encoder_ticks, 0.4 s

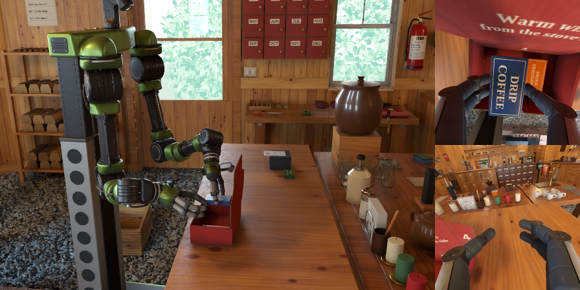R joints 55 -6 120 80 -103 34, 477 -416 1050, 95 2 -31, 2 -100 -1, 40, tips 0 -29 145, 12 28 147, -12 28 146. L joints -36 10 107 25 -85 129, 464 -101 938, 17 1 -99, 2 -100 0, 51, tips 0 34 145, 12 -34 146, -12 -34 146. Torso joints 654. Base. Camera 772 -1631 1650, -19 93 -30, 98 19 -1
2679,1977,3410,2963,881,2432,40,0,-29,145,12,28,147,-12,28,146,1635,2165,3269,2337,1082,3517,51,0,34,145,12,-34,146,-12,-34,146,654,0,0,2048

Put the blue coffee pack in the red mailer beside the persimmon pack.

2679,1977,3410,2963,881,2432,40,0,-29,145,12,28,147,-12,28,146,1639,2135,3187,2350,1178,3459,36,0,26,143,12,-27,145,-12,-27,145,654,0,0,2048
